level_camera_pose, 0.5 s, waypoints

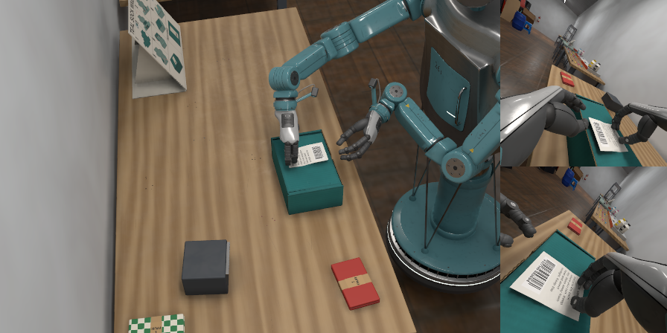R 34 1242 1278, 0 100 -1, -4 -1 -100, 24, tips 15 28 123, 21 66 125, 4 68 124. L 171 1224 1309, -96 25 -15, -18 -9 98, 27, tips 13 -53 120, 21 -91 126, 4 -99 125. Base. Camera 2119, -5 71 71, 100 7 0
R508811570500600499496499400024t500500500i500500500m500500500 L543806577404525485482491598027t500500500i500500500m500500500 B500500500

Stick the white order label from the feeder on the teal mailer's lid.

R508813570500600500496500400035t500493501i500507501m500505501 L542815579406525477474491596027t501500500
